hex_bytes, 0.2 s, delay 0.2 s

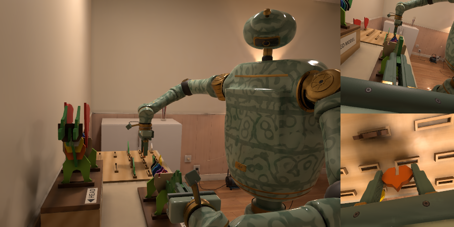R -122 364 1279, -1 100 0, -30 0 95, 51. L 39 267 617, -24 -1 97, 97 0 24, 6. Base. Camera 428, 0 12 99, 100 -4 0

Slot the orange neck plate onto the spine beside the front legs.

8A85F06F08007F4697A0C800800800800800800FFF800800800
